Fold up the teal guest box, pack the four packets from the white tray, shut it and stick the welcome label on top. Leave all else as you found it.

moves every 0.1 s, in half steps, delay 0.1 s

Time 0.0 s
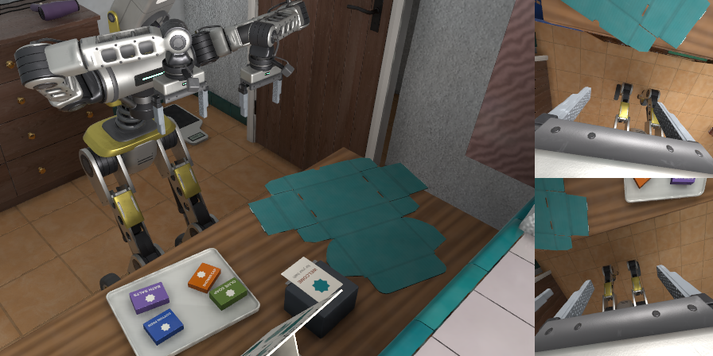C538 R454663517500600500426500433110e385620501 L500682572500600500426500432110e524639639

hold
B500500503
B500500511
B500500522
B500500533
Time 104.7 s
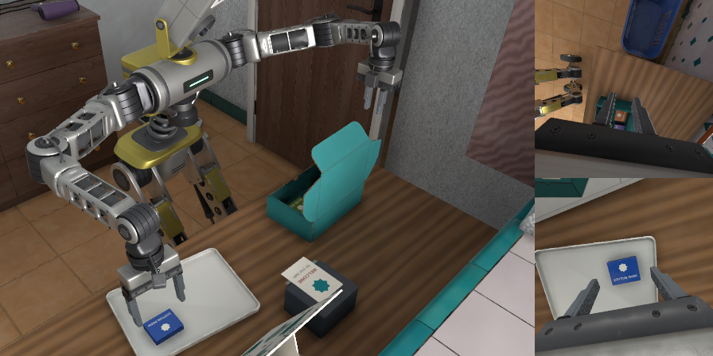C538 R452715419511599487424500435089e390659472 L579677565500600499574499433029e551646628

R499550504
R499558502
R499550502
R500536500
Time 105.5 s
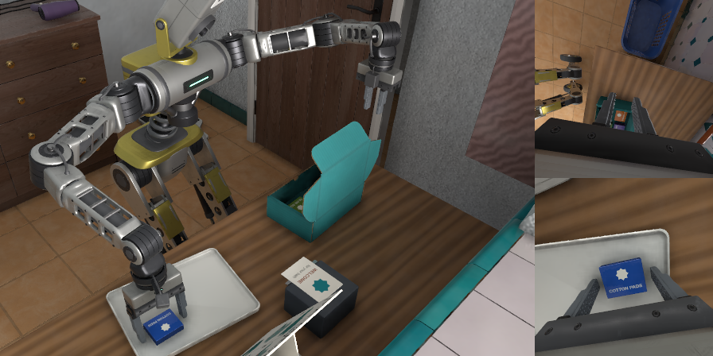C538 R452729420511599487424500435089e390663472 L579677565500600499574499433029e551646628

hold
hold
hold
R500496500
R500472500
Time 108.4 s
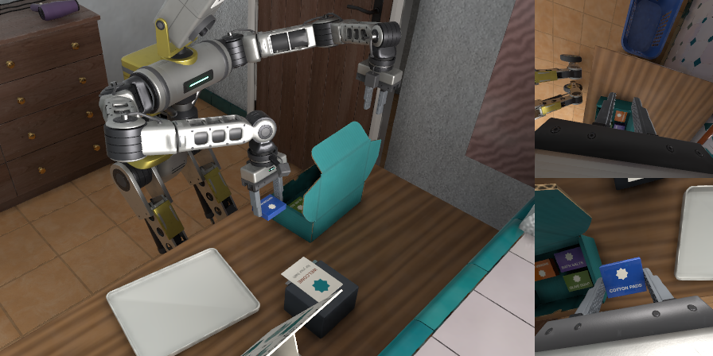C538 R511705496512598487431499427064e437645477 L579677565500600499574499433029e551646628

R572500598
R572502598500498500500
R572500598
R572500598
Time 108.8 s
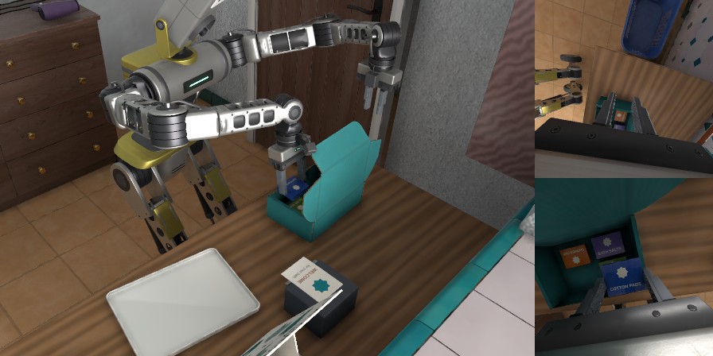C538 R527705518512599488432499427064e457645489 L579677565500600499574499433029e551646628

R569502593501498498500
R555506574
R541514553
R527532529
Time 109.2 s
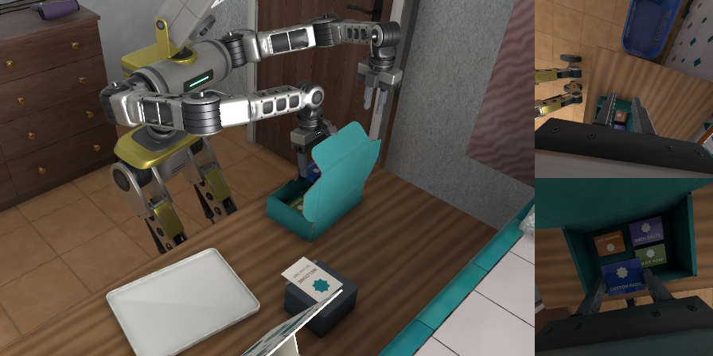C538 R539707534513599488433500426064e470647503 L579677565500600499574499433029e551646628

R518554511
R513578500
R507592496
R503578497
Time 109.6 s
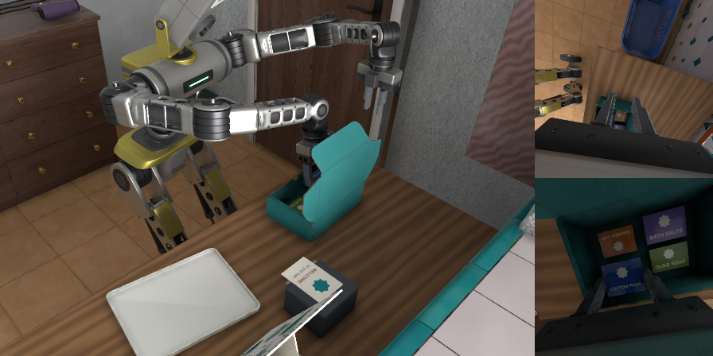C538 R542722535513599488433500426064e474656506 L579677565500600499574499433029e551646628

R501552498500500500508
R501526498
R501512498
hold
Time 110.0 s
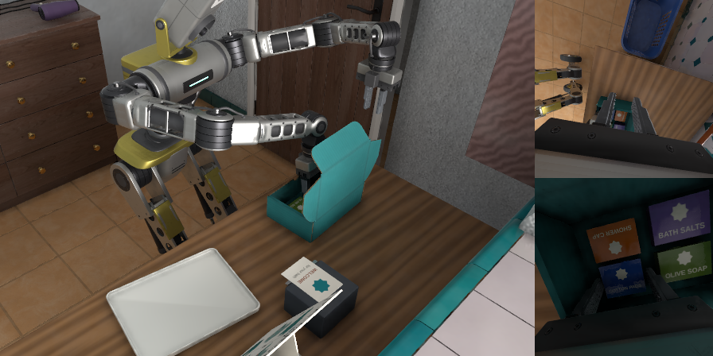C538 R542730535512599488433500426072e474660506 L579678565500600499574499433029e551646628

hold
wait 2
R498472501 L501502496
R495442503 L502506492498500501500
R494416505e488448497 L503508488494500505500
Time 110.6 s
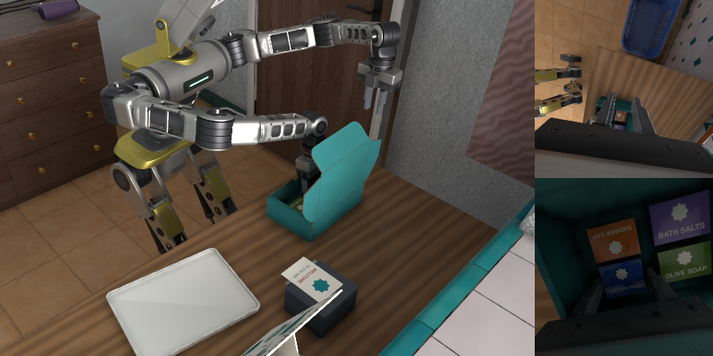C538 R542725535513598488433500426072e474656505 L579678565500600499574499433029e551646628

R493406504 L506510485492500506500
R488420497500502500500 L508514479492500506500
R478450483502506501500 L510518474491500508500
R462474460502514501500 L511520470489500509500
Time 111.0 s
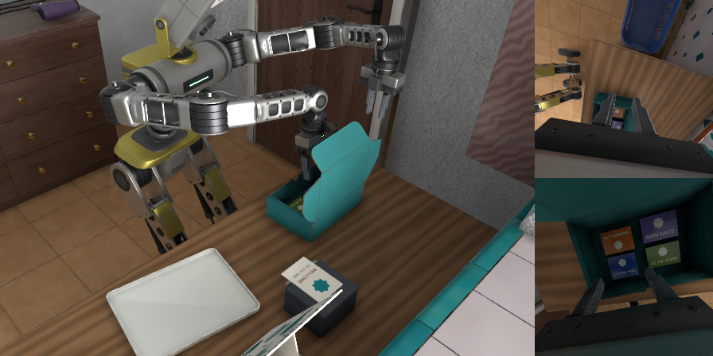C538 R539708535513598488432500427072e470647503 L580680561495600494574499433029e551648625

R445486438502520501494 L511520468486500511500
R430492419502526501500 L512520466486500511500
R420494410504530501493 L512520466486500511500
R417494407504530501500 L509520469487498509500
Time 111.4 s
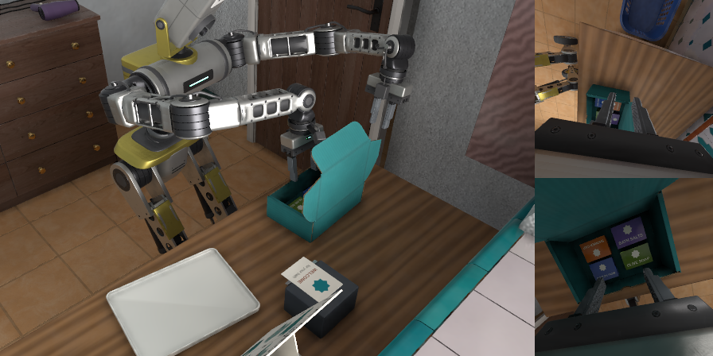C538 R527705521511599488421501439059e456644489 L583685554487598484574499433029e551652619

R419492408504530501493e407492440 L508518471488498507503
R423492407506536502500e410494451 L507514475490500505500
R433490408506542502494 L504512478492500506500
R455486412508560502500 L501512482494500505500
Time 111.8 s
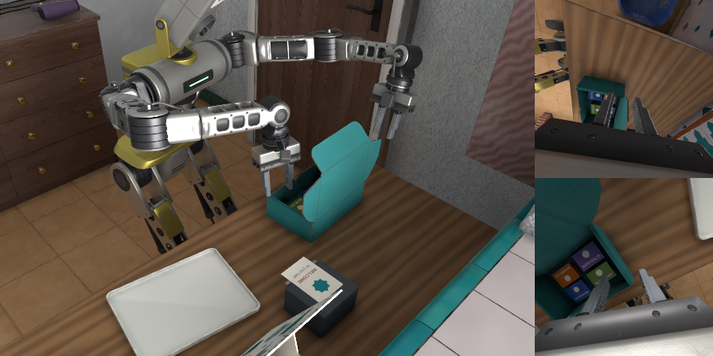C538 R509703500508599489408503461046e436644477 L584688548482595476575498434032e551654615

R478482417512576503495 L499512483497500503500
R498478420514588502500 L497510482497500503500
R514476425518592501496 L493510481
R533474437527584493500 L489512480498500501500
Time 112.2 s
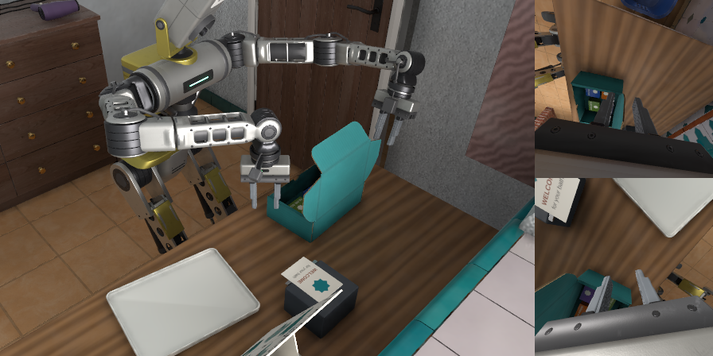C538 R505699483502600496402503519037e433644476 L584691544479594473575498434032e550655612

R552476449536568485497 L485512481
R560480465537550480500 L483512480
R561486482532534476500 L483510480
R559494511520518481500e523508507 L486510483
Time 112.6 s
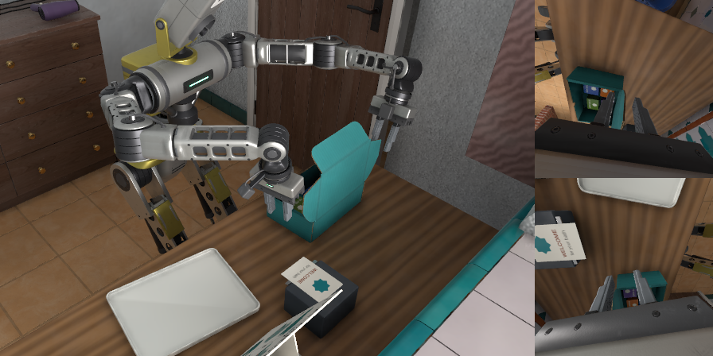C538 R516694473516597519422501562034e437649476 L581693540479594473575498434032e550657611

R555502533509508490500 L489508486
R546506543 L492506491
R537508538501500498466 L495504494500500500468
R521504523
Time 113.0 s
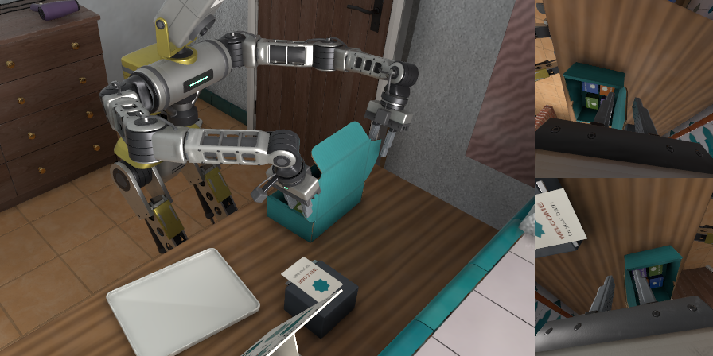C538 R527694479524594524426501567034e444649479 L578695537478594473575498434032e550658610

hold
R500500500
L498500499
hold
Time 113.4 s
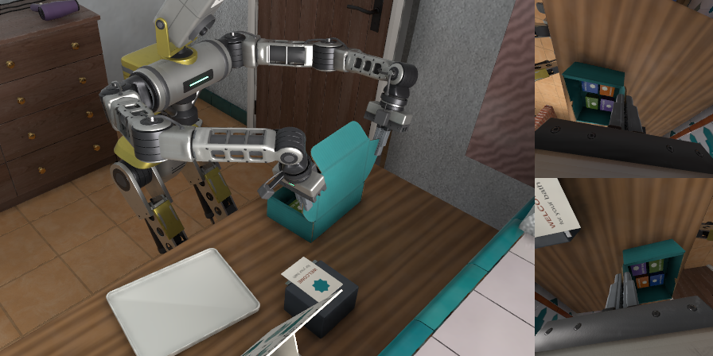C538 R529695481524594524426502567002e445649479 L578695537478594473575498434002e550658610

hold
R496500505500514500500 L495500503500486500500
R493500510500532500500 L490500505500470500500
R489500516500552500500 L483500510498450499500e513494564
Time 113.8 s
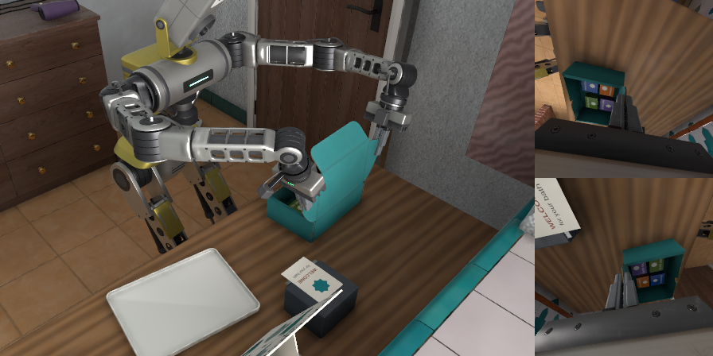C538 R528695482526594523431502572002e442648478 L578695538480594471580498439002e551658615

R486500521500566500500 L476500510498434499500e511490570
R488500528502574501500 L471500508499424502500e507496562
R492500529502578501500 L472500504499422502500e503490540
R495502530502578501500 L471500500499424502500e500490529
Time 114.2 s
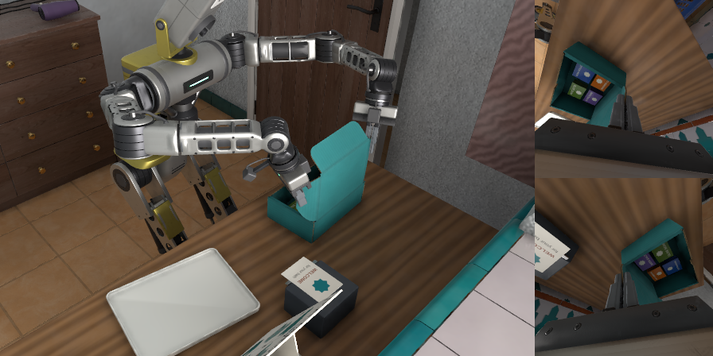C538 R526695486535593508474502597002e434643477 L573695540496593464599498485002e553656628

R499502531502576501500 L470500495499424502500e499488512
R504500530501576502500 L473500492499424502500e497482495
R506500529501576502500 L474500488499424502500e495480480
R511500526502574501500 L475500485499424502500
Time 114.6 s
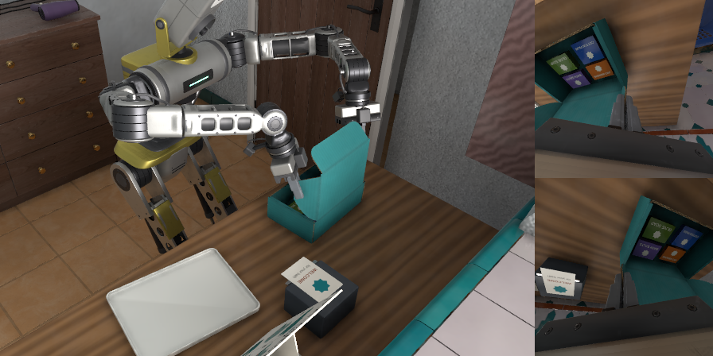C538 R526695493534593488531500595002e439635482 L566695539515593467591499541002e552653627

R514500523500572500500 L480500484498428501500
R512500516500556500500 L486500485498444501500
R507502510500536500500e526484526 L492500491498464499500
R498506508494518492500 L492504500492482493500
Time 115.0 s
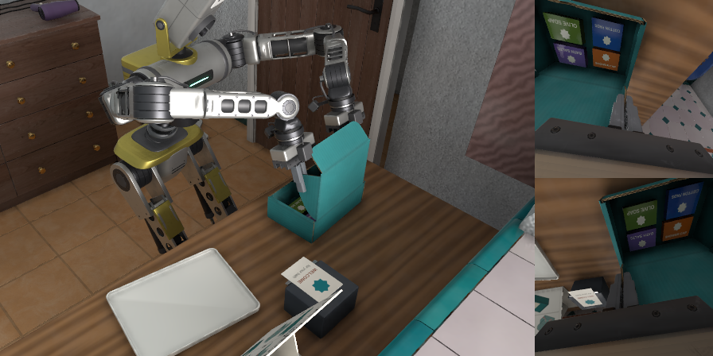C538 R529695497526593475570500571002e447630489 L562695536528593477563500577002e551650620

R489510509486506485500 L490510507486494483500
R482516513478502477500 L485516514478498475500
R481522515471500471500 L482522518472498469500
R481526515468500468500 L482524520470498466500
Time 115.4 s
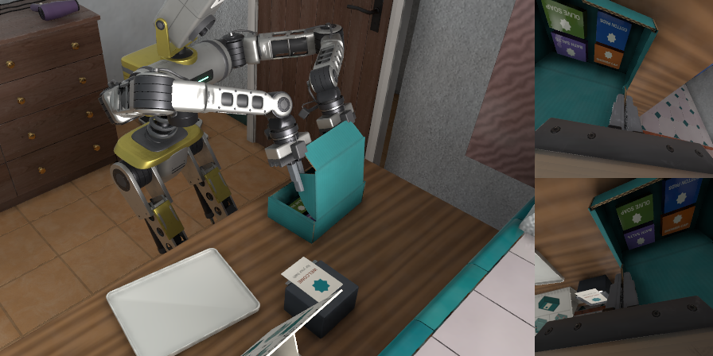C538 R526698500538584462573498568002e445626490 L559698537542584466560502580002e552653628

R482528513470502468500 L485528516470500466500
R484530512470504466500 L486530513470500466500
R487530509470504468500 L488528511470498466500e504538514
R492524506476502474500 L491522508476498474500e503532505
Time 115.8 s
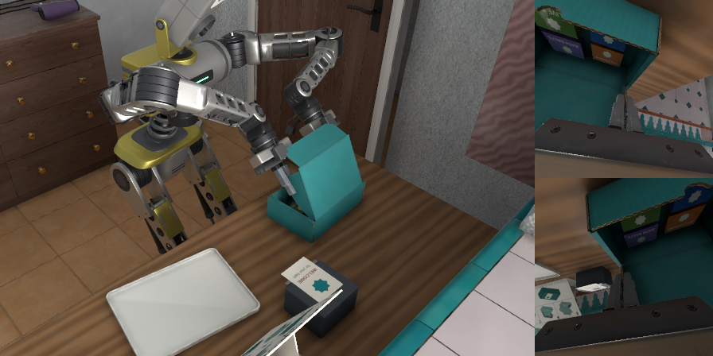C538 R523704503557561445572495569002e451628493 L556704541561561450561504579002e553660633

R495516503484502483500 L494514505482500482500e501524502
R498510501492502491500 L498508501e499514498
R500504500 L499502502497500497500
hold
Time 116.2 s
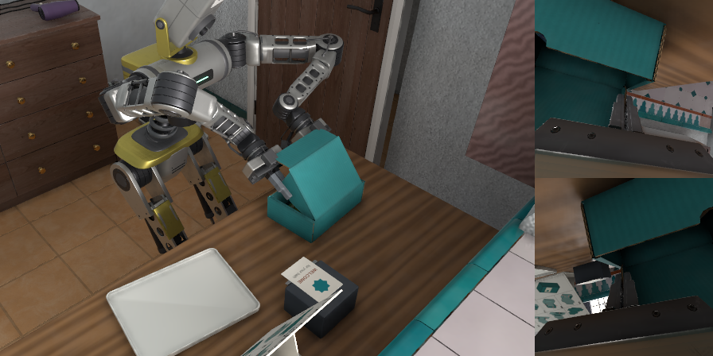C538 R522707504563548440571494570002e455631495 L555707542567548444561506579002e553664633

L500498500
L500498500498500499514
hold
hold
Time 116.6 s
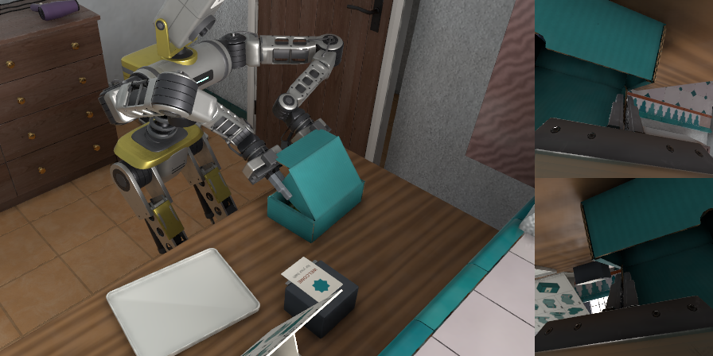C538 R522707504563549440571494570002e455631495 L555707542567548444561506579016e553664633

hold
L498500501
L483490516502502499500
L468480532503506497500
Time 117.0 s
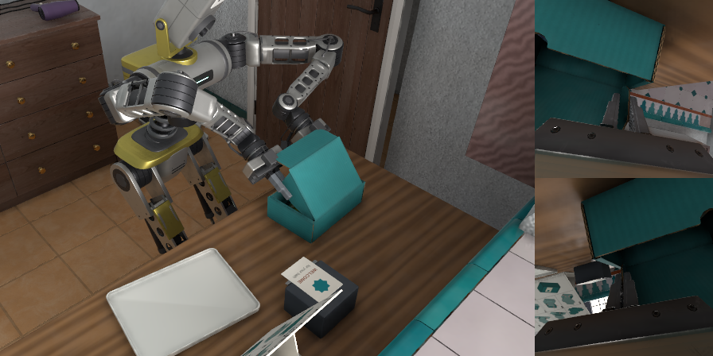C538 R522707504563549440571494570002e455631495 L554707542567548444562506579016e553663634

L459472542504508495500
L459472547505508497500
L481478542505506512500
L506484535505506526500e483474574
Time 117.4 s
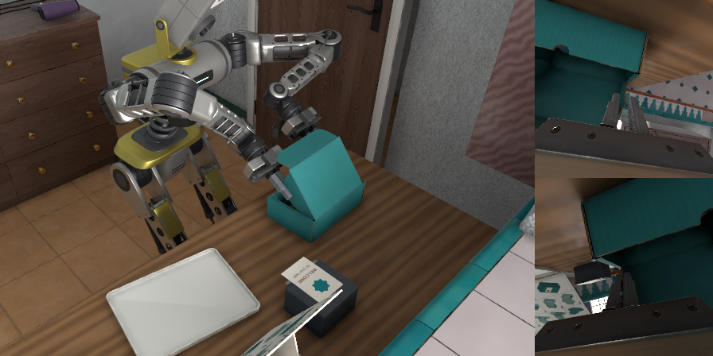C538 R522707504563549440571494570002e455631495 L546701552565549441566502575016e552661643

L530488532506506543500
L543486525509506555500
L548482506512510558500
L546478484513516556500e498492499
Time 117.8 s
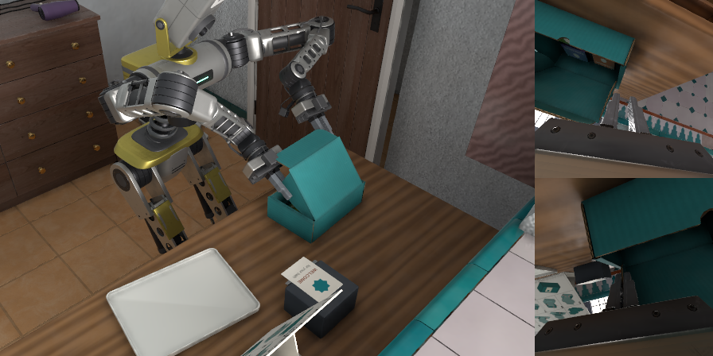C538 R522707504563549439572494570002e455631495 L553698558542570443565520573016e547656659

L544474471515518554500e513494464
L542476469516518553500
L541474468517518551503
L533482466514518546500
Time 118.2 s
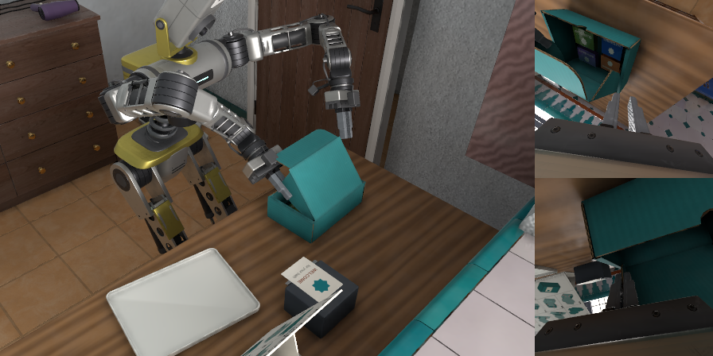C538 R522707504563549439572495570002e455631495 L563692552503586449563538568016e551654648

L522494461509516540512
L506512452503512532500
L490528441500510527527
L481540436500508521500
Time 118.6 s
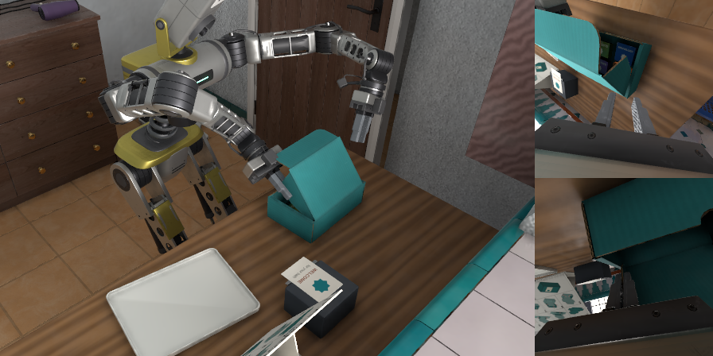C538 R522707504563549439572495570002e455631495 L566692542473585455558552563044e553657630

L475548435499506516523
L475550449499504510500
L478548467
L488546484
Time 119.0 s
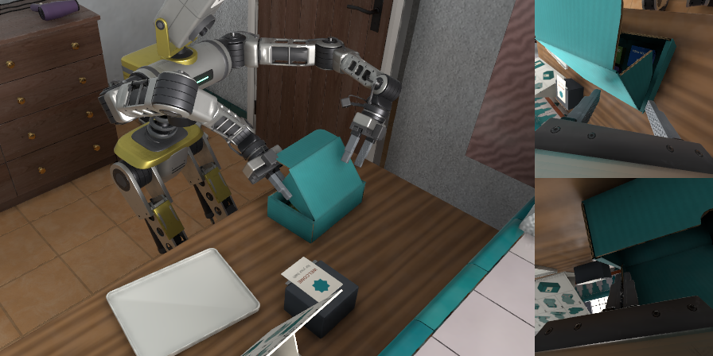C538 R522707504563549439572495570002e455631495 L561702530462582457554558561079e552663619

R500500500501500498514 L495542494
L499530502
L499526504
hold
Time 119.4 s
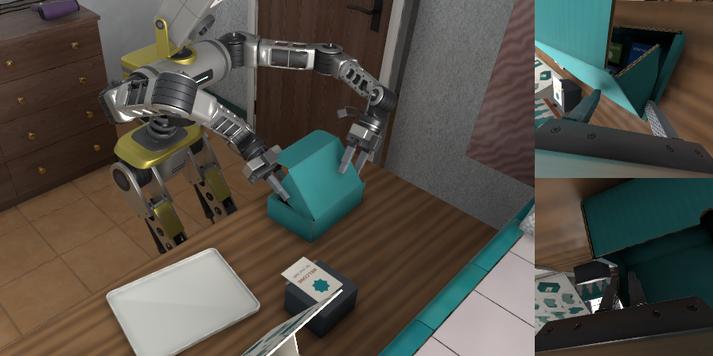C538 R521706504563548439571494570016e455631495 L560706528462581456554558561078e552664619

R502500501
R488492511498498501500
R470482525495496503500
R453472540494494505500e489468516
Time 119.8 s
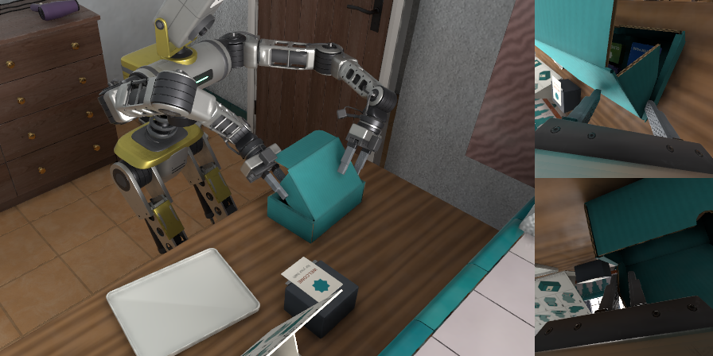C538 R518705506564548440570496571016e454629495 L560706528463582456554558561078e552664619

R446464551496492507500e486458521
R454458559504494514500e476454518
R469456562516496523500e466456511
R482454568525498530500
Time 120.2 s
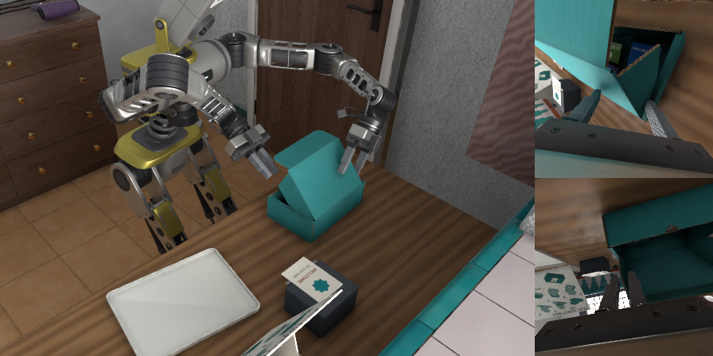C538 R508696519561556444567500574016e449620499 L560706528463582456554558561078e552664619

R492450571530500534500
R507454562530500534500
R524458547527500529496
R548460537527500529500
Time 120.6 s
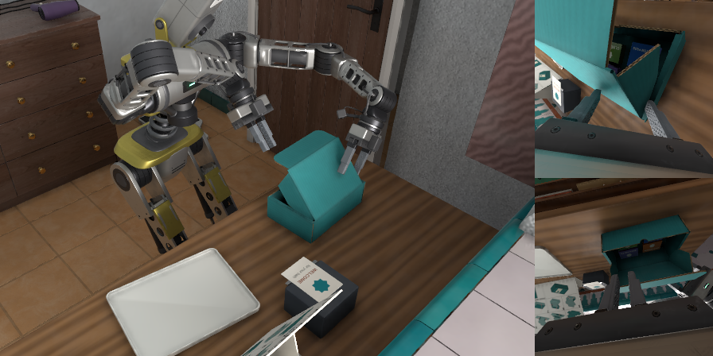C538 R509685532545579459567500574012e445616500 L560706528463582456554558561078e552664619

R566460532527500531488
R564470525525500528500 L499526502505502497500
R551484517521498523500 L498528501510500493500
R537506509516500517500 L498532499516500488500
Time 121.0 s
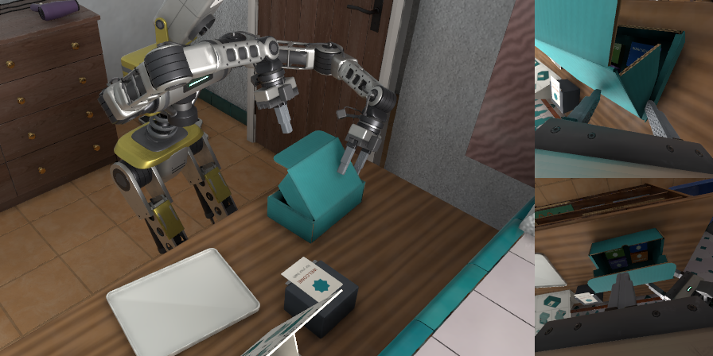C538 R521679538528593474567500574000e454620503 L559707528465584458556554563078e552663618

R526528505513500512500 L496534499521502485500
R515542500510500509500 L496532499519502485500
R507544496508500509500 L498530501514502489500
R503530497 L498528501507502496500
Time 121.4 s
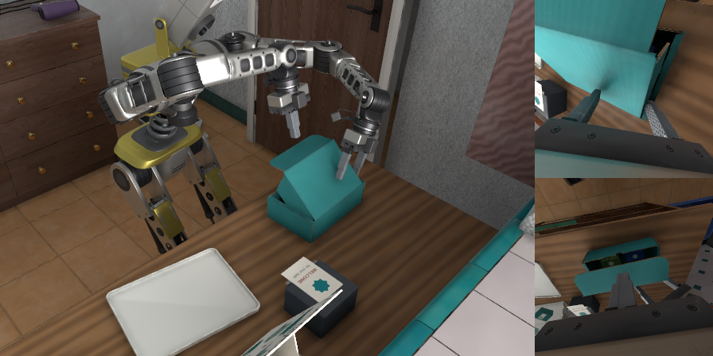C538 R524686538520596482567500574000e459626502 L559708527474591468560541569079e551660613

hold
hold
hold
hold
hold
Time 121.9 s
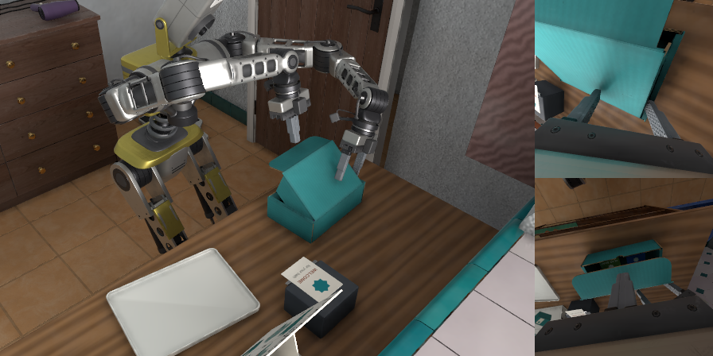C538 R524687538519597483567500574000e459627502 L559708527475592469561540569079e551659613

R505502497
hold
R503502497
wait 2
R500514500 L499526502502502501500
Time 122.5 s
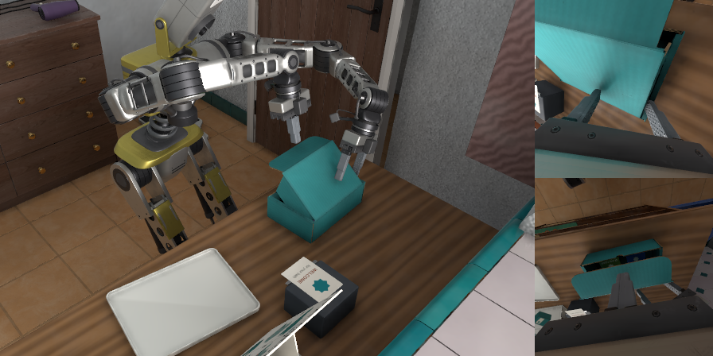C538 R525687538519597482567500574000e459627502 L559708527475592469561540569079e551659613

R499528502 L498526501504502499500
R499534502 L498528501505502497500
R499536502 L498528501507502498500
R502536499 L498528501507500498500
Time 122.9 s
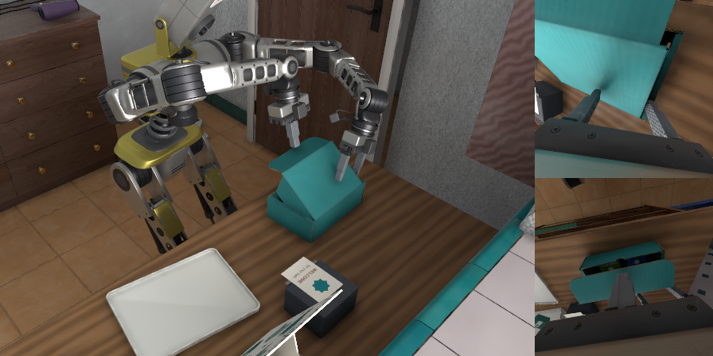C538 R524693539519597482567500574000e460629501 L559709527476593471562538569079e550659612

R506534493 L498528501505500497500
R511534491 L498528501505500497500
R514534487
R517532484 L499526502504500501500
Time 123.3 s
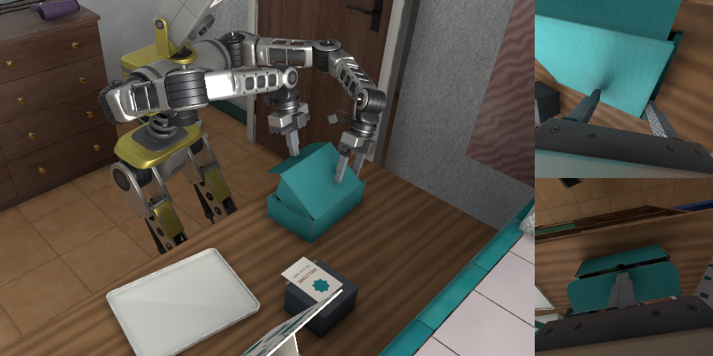C538 R525700538519597483567500574000e462633501 L559709527479594473563534570079e550658611

R518530482 L499526502504500501500
R520526483 L499526502504500499500
R518524482 L498526501504500499500
R514524489 L498530501509500496500
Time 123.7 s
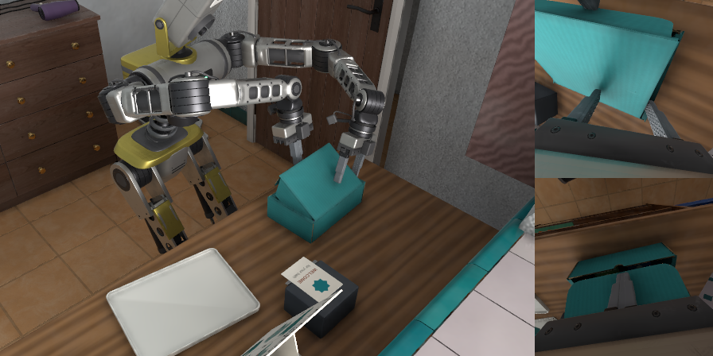C538 R528705535519597483567500574000e463636500 L559709527480595475563532571079e550658610

R506524495e505504504 L498532501515500492500
R498518501 L498532499515500490500
R494510507 L498530499514500489500
R488492511 L498530501510500493500
